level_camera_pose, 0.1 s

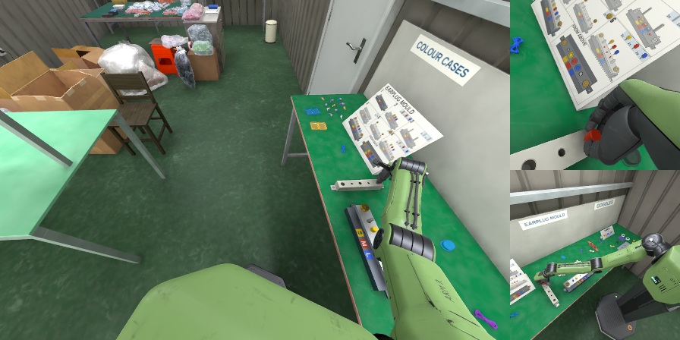R 552 634 403, 0 100 0, 71 0 70, 11, tips 15 34 124, 23 60 125, 6 61 125, -10 40 62. Base. Camera 691, 0 81 58, 100 0 0
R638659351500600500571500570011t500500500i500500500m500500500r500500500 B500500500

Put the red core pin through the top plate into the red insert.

R638653350502600502571497570000t501506498i499496499m500497499r500500497
